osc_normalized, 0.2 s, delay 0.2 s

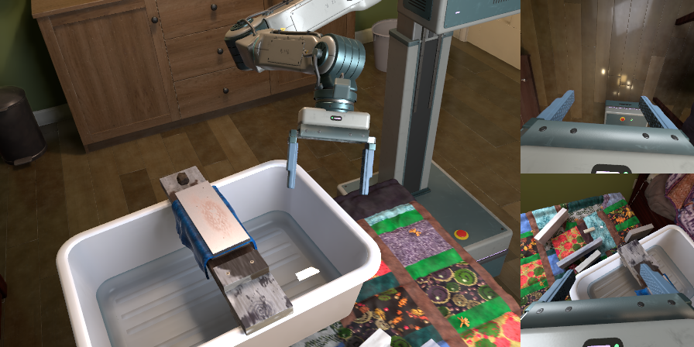R 573 -676 1057, 53 -36 -77, -36 -91 18, 110. L 724 239 875, 0 0 -100, 0 -100 0, 110. Camera 1142 -966 1595, -75 23 -62, 36 93 -8

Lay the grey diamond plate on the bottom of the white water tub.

[0.000, 0.000, 0.000, 0.000, 0.000, 0.000, -1.00, 0.000, 0.002, 0.057, 0.000, 0.000, 0.000, -1.00]
